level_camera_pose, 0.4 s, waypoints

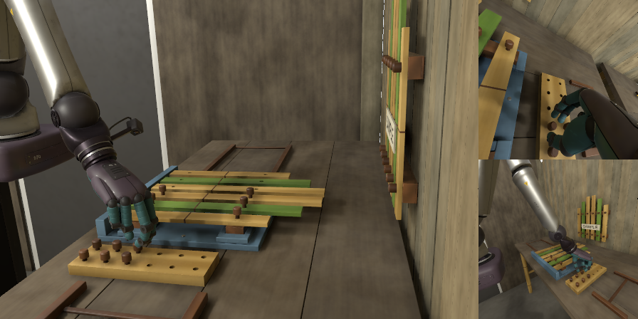R -196 313 701, 0 100 0, 76 0 -65, 23, tips 15 28 124, 24 66 126, 7 66 125, -10 40 66, -21 39 60. Base. Camera 362, -1 26 97, 100 5 0
R451578425500600500576500435023t500500500i500500500m500500500r500500500l500500500 B500500500

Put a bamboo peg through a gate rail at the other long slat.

R451580425500600500576500435023t500499500l501500499
